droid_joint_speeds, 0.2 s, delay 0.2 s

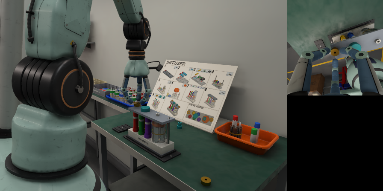R joints -24 0 129 -6 41 169, 296 135 153, 1 1 -100, -78 -63 -1, 32, tips 0 -24 147, 21 11 147, -20 12 147. Torso joints 232. Base. Camera -169 -441 360, 63 73 -25, 76 -65 0

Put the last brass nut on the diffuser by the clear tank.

[0.61, -0.39, 0.39, 0.13, -0.03, -2.33, 0.77, 0.000, 0.000, 0.000, 0.000, 0.000, 0.000, 0.000, 0.000, 0.000, 0.000, 0.000, 0.000, 0.00]
